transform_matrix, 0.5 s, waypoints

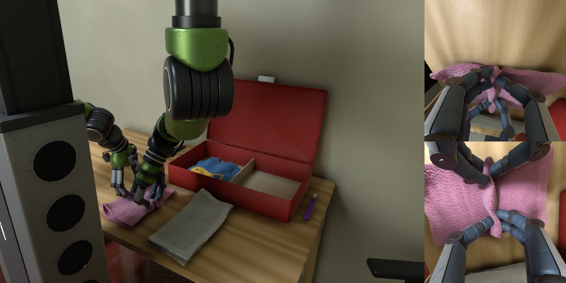R 189 50 20, 10 25 -96, 99 9 12, 5, tips 0 -10 142, 12 11 145, -12 12 144. L 181 128 21, -10 -25 -96, 99 9 -13, 3, tips 0 9 141, 12 -12 145, -12 -10 144. Base. Camera -294 -544 527, 74 56 -39, 61 -79 2
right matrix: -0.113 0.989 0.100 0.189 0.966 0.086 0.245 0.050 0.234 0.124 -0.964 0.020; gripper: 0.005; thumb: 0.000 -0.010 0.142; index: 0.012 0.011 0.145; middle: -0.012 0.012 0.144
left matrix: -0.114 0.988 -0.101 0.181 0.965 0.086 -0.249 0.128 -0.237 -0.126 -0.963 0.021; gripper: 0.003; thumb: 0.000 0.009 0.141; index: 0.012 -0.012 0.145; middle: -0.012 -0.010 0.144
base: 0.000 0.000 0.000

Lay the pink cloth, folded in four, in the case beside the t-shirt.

right matrix: -0.131 0.983 0.132 0.189 0.964 0.096 0.246 0.049 0.229 0.160 -0.960 0.036; gripper: 0.000; thumb: 0.000 0.007 0.134; index: 0.012 -0.003 0.139; middle: -0.012 -0.003 0.138
left matrix: -0.119 0.989 -0.083 0.180 0.965 0.095 -0.246 0.129 -0.235 -0.109 -0.966 0.036; gripper: 0.000; thumb: 0.000 -0.006 0.134; index: 0.012 0.004 0.138; middle: -0.012 0.004 0.138
